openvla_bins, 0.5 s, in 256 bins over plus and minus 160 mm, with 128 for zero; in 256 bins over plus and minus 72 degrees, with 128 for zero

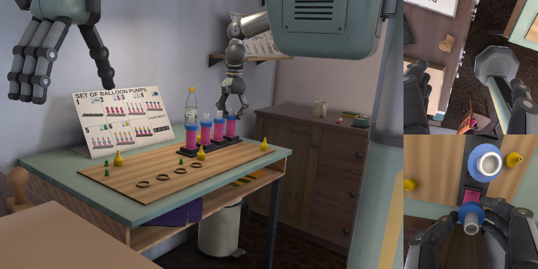R 117 -76 1384, -4 96 27, -91 -14 39, 38, tips 0 -27 145, 23 24 146, 0 28 147, -23 24 146. L -188 -73 518, -5 96 26, 47 -21 86, 126, tips 0 76 145, 23 -74 147, 0 -74 147, -23 -74 147. Base. Camera 398, 5 -96 -26

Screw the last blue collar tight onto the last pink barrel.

128 128 128 124 218 153 47 128 125 129 128 128 128 128 132 129 128 129 128 128 128 128 128 128 128 255 128 128 128 128 128 128 128 128 128 128 128 128 128 128 128
